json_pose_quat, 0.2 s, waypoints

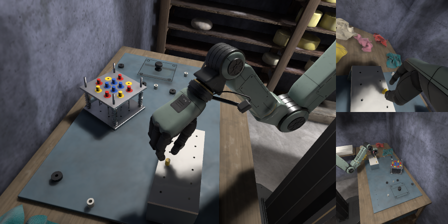R 555 297 1041, 5 6 -100, 71 70 8, 10, tips 20 35 149, 21 76 150, 8 52 89, -13 48 80. Base. Camera 547 664 1493, 5 -75 -66, -98 -17 12
{"arm": {"position": [0.555, 0.297, 1.041], "rotation": [0.013, 0.384, 0.923, 0.038], "gripper": 0.010, "thumb": [0.020, 0.035, 0.149], "index": [0.021, 0.076, 0.150], "middle": [0.008, 0.052, 0.089], "ring": [-0.013, 0.048, 0.080]}, "base": [0.000, 0.000, 0.000]}

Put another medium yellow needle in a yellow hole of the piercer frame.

{"arm": {"position": [0.554, 0.297, 1.022], "index": [0.021, 0.077, 0.150]}}
